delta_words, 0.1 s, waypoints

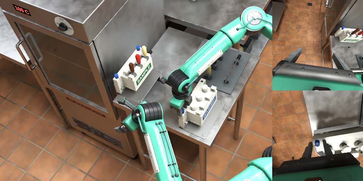R -4 1412 917, 1 100 0, 54 0 84, 36. L -214 1232 778, -49 77 42, 65 0 76, 110. Camera 2398, -12 80 59, 99 15 0

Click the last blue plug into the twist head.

R up 30 away 10 tipleft 1 L right 0
